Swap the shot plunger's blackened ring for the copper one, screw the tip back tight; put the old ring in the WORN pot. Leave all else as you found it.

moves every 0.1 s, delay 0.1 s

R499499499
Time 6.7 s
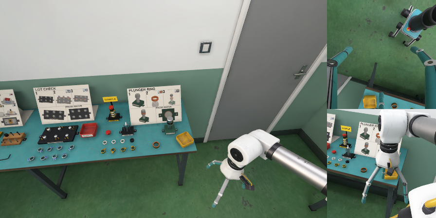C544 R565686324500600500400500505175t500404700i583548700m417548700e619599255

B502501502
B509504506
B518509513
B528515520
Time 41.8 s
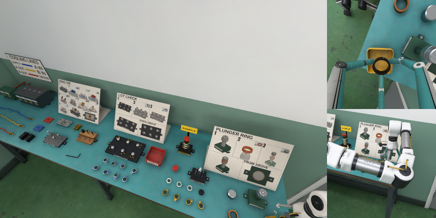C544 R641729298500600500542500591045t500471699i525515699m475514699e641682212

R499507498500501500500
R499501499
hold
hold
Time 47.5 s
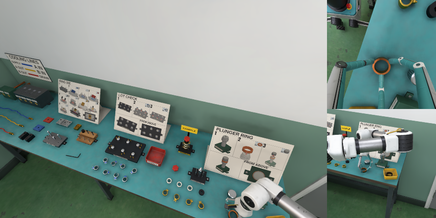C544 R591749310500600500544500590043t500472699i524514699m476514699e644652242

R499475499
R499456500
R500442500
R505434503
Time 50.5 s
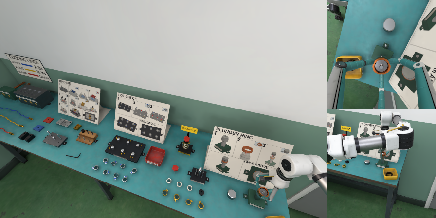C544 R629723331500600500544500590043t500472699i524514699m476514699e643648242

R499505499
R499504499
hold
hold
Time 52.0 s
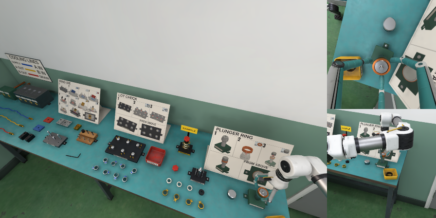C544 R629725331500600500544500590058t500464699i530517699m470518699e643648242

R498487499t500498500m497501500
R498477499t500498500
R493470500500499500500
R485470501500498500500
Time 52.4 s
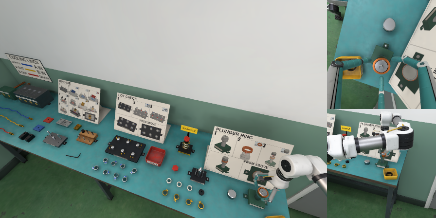C544 R629722331500600500544500590064t500462699i533519699m467519699e643648242

R468477502500496500500e497491510
R453486504500494500500e496490514
R440493505500493500500
R435499506500492500500
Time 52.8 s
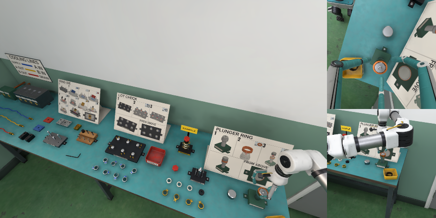C544 R622715331500600500542500591064t500461699i533519699m466519699e642644244

R436508506500492500500
R443519505500491500500
R455534503500491501500
R467546502500491501500e496506519
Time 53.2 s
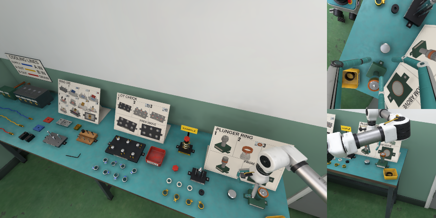C544 R603716333501600500534500594064t500461699i533519699m466519699e639639252

R480551500500491501500
R489549499500492501500
R495535499501494501500
R498520499
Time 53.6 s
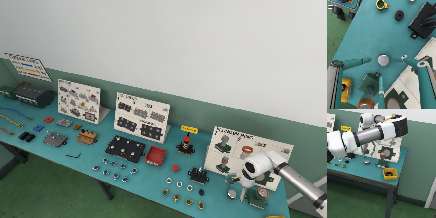C544 R595731334501600500525500597064t500461699i533519699m466519699e638640258

hold
hold
hold
hold
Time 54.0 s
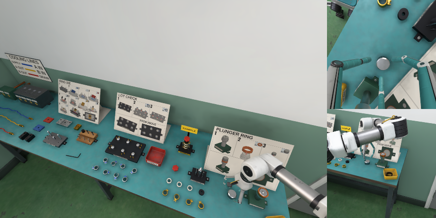C544 R595736334500600500522500598064t500461699i533519699m466519699e638641259

R502511503t500502500i498499500m502499500
R505522506t500503500i496497500m504498500e496499510
R505530506t500508499i490494498m510494498
R504529504t500501500i498499500m502499500
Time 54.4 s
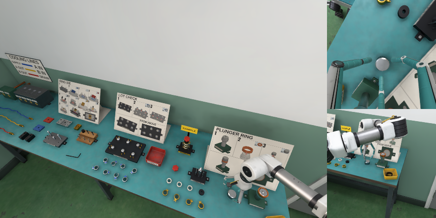C544 R596740335500600500522500598058t500464699i530517699m469518699e638641260

R501522501i503502501m498501501
R500514499t500501501i500500501m500500501e497498506
Rt500509500i492495500m508496500e498497503
R499503499t500512500i489494500m510494500
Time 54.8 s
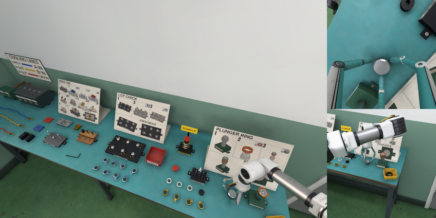C544 R597747336500600500522500598053t500467700i528516700m472516699e636641262

Rt500501500i498499500m502499500
Rt500503499i494497498m506497498
Rt500509497i487493495m513493495
Rt500513496i483490494m517490494
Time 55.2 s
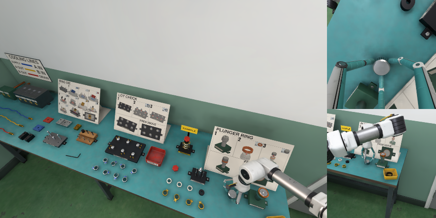C544 R597747336500600501522499598043t500472699i524513699m476514699e636640263

Rm517491495
hold
R499497499
R499487499i483491495
R499473499
R499454499
R500439499500499500500e502488486
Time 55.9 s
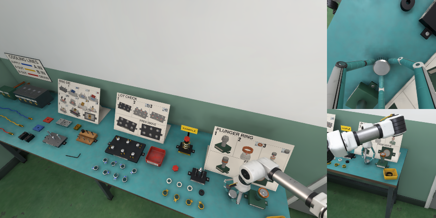C544 R597745335500600500522500598041t500473698i523513699m476514699e636639261

R503430498e503488483
R509428497e504491481
R519435495e505496480
R529446493
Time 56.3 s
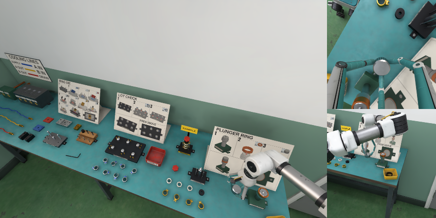C544 R598727335500600501521499598041t500473698i523513699m476514699e637636257

R541462491499500499500
R551476490
R559488488499499499500
R562495487
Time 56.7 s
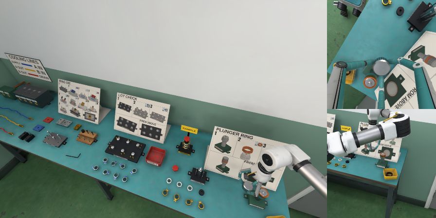C544 R609714334500600500521500598041t500473698i523513699m476514699e640636249

R553502489
R540508491
R523508494
hold
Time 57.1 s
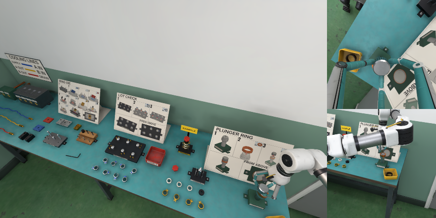C544 R626714331500600500520500598041t500473698i523513699m476514699e642642243

R503500498
hold
hold
hold
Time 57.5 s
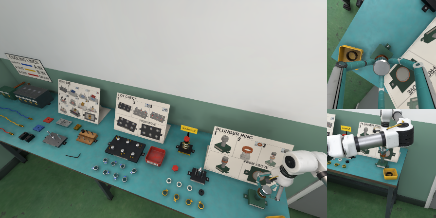C544 R629716330500600500520500598041t500473698i523513699m476514699e642643242

R498499499
R497501499
R497503498
R498504498
R498504498
hold
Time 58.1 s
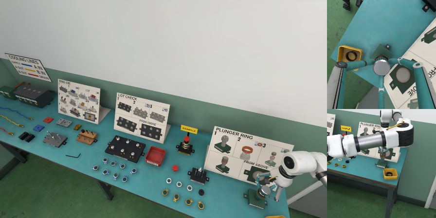C544 R629717330500600500520500598041t500473698i523513699m476514699e642644242

hold
hold
R499499499500523500500t500510498i483492495m518492495
R499499499500547500500e500502502
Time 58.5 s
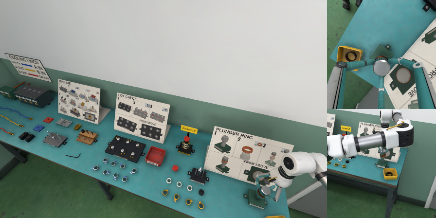C544 R629718330500600500520500598041t500473698i523513699m476514699e642644242

R499499499500567500500
R499500499500575500500
R499500499500578500500
R499499499500580500500e500501501
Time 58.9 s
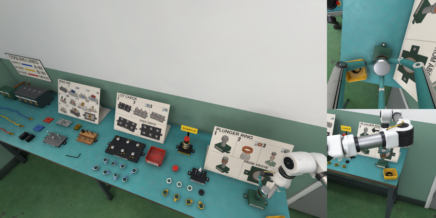C544 R629718330500600500568500573041t500474699i524513699m477514699e642644242

R499499499500580500500
R499499499500580500500m517490495
R499499498500580500500
R499499498500580500500e501503498
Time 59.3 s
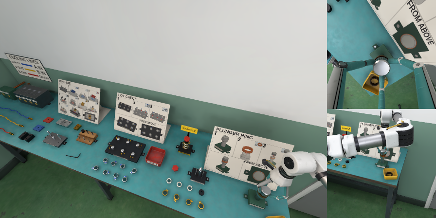C544 R629718330500600500600500499041t500474699i524513699m477515699e642643242

R498500498500580500500
R498500498500580500500
R498499498500581500500i481494495m516490495
R498499499500581500500
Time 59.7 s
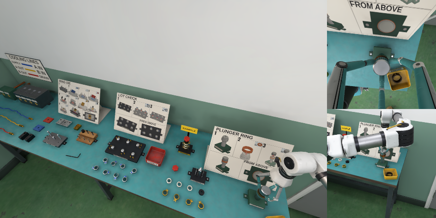C544 R629718330500600500566500425041t500473699i524513699m477514699e642644242

R498499498500580500500
R498499498500580500500e500501500
R498499498500580500500
R498499499500580500500
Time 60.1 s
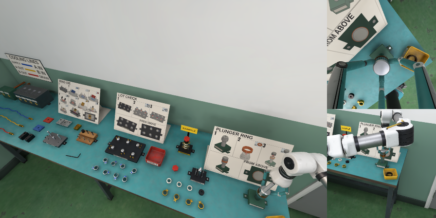C544 R629718330500600500488500401041t500473699i524513699m477514699e642643242

R498499499500580500500e500501501
R498499499500580500500
R498499499500580500500
R498500499500577500500t500508498i486495496m512493496
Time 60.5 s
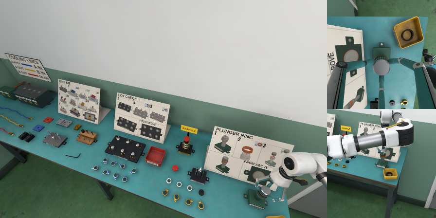C544 R629718330500600500418500442041t500473699i524513699m477513699e642642241

R498500499500558500500t500503499i495498499m504498499
R498500499500533500500t500499500i501500500m500501500
R498500499500494500500t500499500i501501500m499501500
R499500499500461500500t500499500i502502500m499501500e501505501
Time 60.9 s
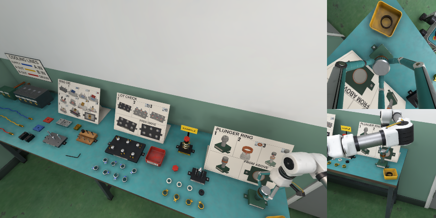C544 R629718330500600500400500505044t500471699i525513699m476514699e642641242

R499499499500437500500t500498500i502502500m498501500
R499498499500426500500t500495500i505503500m495503500
R499498499501422500500t500493500i505504500m494504500
R499498499501421500500i504503500
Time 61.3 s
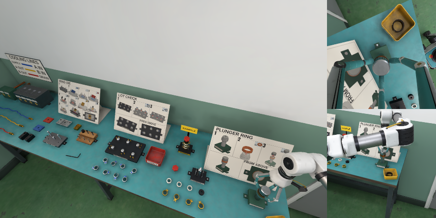C544 R629719330500600500409500458051t500468699i528515699m473516699e642642242

R499498499501420500500e501505499
R499498499500420500500m499500501
R499499499500420500500t500500501
R499498499500420500500e501506501
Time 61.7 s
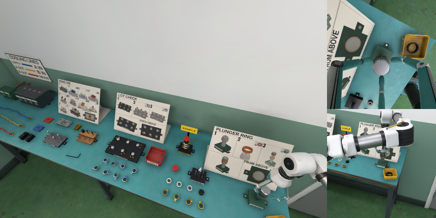C544 R629719330500600500470500405061t500463699i531518699m468519699e642643242

R499498499500420500500
R499498498500420500500
R499499499501420500500
R498498499501420500500
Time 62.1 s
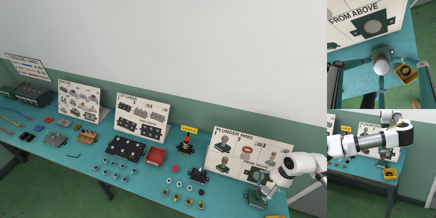C544 R629719330499600500551500414061t500463700i531518699m468518700e642644242

R498498499501420500500
R499498499500420500500
R499498499500420500500e500502502
R499499499500420500500
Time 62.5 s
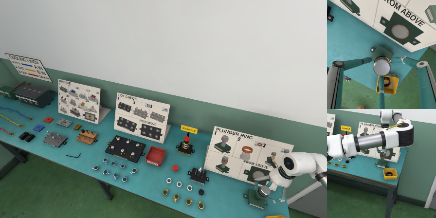C544 R629718330500600500598500480061t500463700i531518699m468518700e642644242

R499499499500420500500
R499499499500420500500
R498498499500420500500e501505500
R498498499500424500500t500503500i498499501m503498500
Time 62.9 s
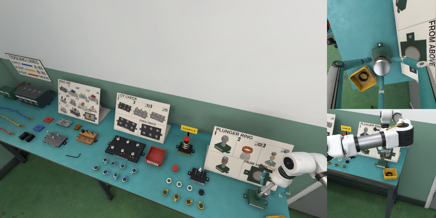C544 R629718330500600499580500559061t500463700i531518699m468518700e642644242

R499498499500442500500t500509500i494496501m508496500
R499498499500464500500t500513500i490494501m511494500
R499498499t500513500i489494500m511494500
R499498499500493500500t500502499i497499499m503498499
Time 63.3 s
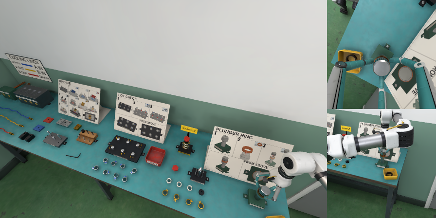C544 R629718330500600499526501597045t500472700i526515700m475515700e643645242

R499499499t500505497i493495497m510495496
Rt500509496i489492495m515492494
Rt500511497i488492496m516492495
Rt500512497i486492495m517492495
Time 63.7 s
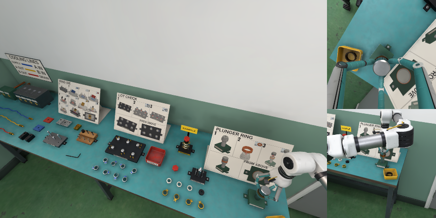C544 R629719330500600499520501598042t500473699i523513699m476514699e643645242

R498498499500504500500t500512497i485491495m517491495
R498498499500523500500
R498498499500546500500
R498498499500565500500
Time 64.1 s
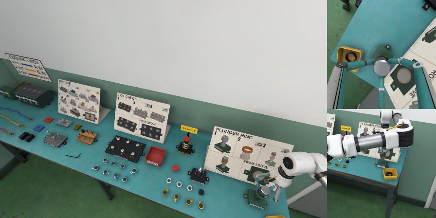C544 R629719330500600499525501597041t500473699i524513699m476514699e642645242

R498498499500575500500
R498498499500578500500
R499498499500579500500i485492495m516489494e500501500
R499498499500580499500
